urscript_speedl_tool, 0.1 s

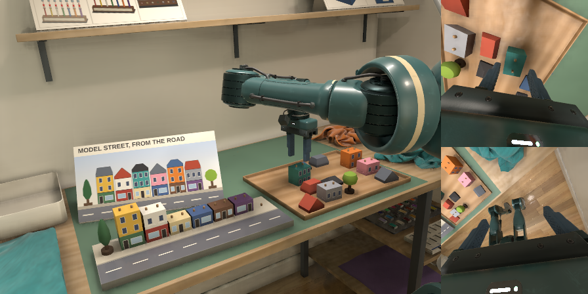R 722 192 1034, -12 99 -1, 99 12 4, 110. L 217 412 1075, -1 100 -1, -56 0 83, 55. Base. Camera 1290, -2 32 95, 100 7 0

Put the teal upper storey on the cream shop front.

speedl(in_tool([0.000, 0.000, 0.000, 0.00, 0.00, 0.00]), a=5) # right
rq_move(0) # right
speedl(in_tool([-0.002, 0.000, 0.011, 0.00, 0.00, 0.00]), a=5) # left
rq_move(128) # left
set_base([0.000, 0.000, 0.00])
